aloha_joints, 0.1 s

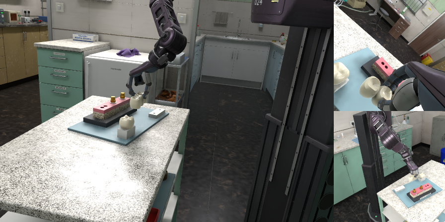R joints 77 53 -131 127 16 -81 135, 369 -234 111, 0 0 -100, 83 -55 -1, 23, tips 12 20 105, 20 55 105, 5 56 105, -8 34 50, -18 34 45. Torso joints 862. Base. Camera 576 609 360, -32 -89 -32, -95 31 8
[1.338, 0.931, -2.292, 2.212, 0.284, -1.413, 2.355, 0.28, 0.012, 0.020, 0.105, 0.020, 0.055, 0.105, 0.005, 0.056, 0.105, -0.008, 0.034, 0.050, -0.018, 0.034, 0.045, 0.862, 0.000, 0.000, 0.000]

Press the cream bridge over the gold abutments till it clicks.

[1.463, 0.996, -2.353, 2.224, 0.344, -1.359, 2.334, 0.10, 0.015, 0.043, 0.098, 0.018, 0.044, 0.102, 0.004, 0.045, 0.100, -0.008, 0.034, 0.049, -0.018, 0.034, 0.044, 0.862, 0.000, 0.000, 0.000]
